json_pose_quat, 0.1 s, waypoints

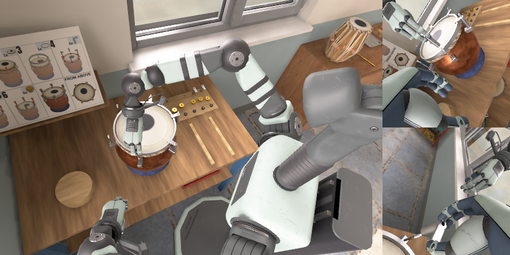R 474 36 346, 0 0 -100, -42 91 0, 30, tips 13 17 104, 20 61 105, 5 59 105, -8 36 47. L 397 242 322, -3 -1 -100, -51 86 0, 43, tips 13 -12 105, 20 -67 105, 5 -67 105, -8 -34 55. Base. Camera 246 316 1012, 13 -54 -83, -90 -42 13
{"right": {"position": [0.474, 0.036, 0.346], "rotation": [0.001, 0.216, -0.976, 0.002], "gripper": 0.030, "thumb": [0.013, 0.017, 0.104], "index": [0.020, 0.061, 0.105], "middle": [0.005, 0.059, 0.105], "ring": [-0.008, 0.036, 0.047]}, "left": {"position": [0.397, 0.242, 0.322], "rotation": [0.015, 0.262, -0.965, 0.003], "gripper": 0.043, "thumb": [0.013, -0.012, 0.105], "index": [0.020, -0.067, 0.105], "middle": [0.005, -0.067, 0.105], "ring": [-0.008, -0.034, 0.055]}, "base": [0.000, 0.000, 0.000]}

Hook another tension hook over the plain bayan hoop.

{"right": {"position": [0.476, 0.031, 0.344], "gripper": 0.016, "thumb": [0.015, 0.029, 0.102], "index": [0.019, 0.053, 0.104], "middle": [0.006, 0.055, 0.104], "ring": [-0.008, 0.035, 0.048]}, "left": {"rotation": [0.012, 0.259, -0.966, 0.003], "index": [0.020, -0.068, 0.105], "middle": [0.005, -0.068, 0.105], "ring": [-0.008, -0.033, 0.055]}}
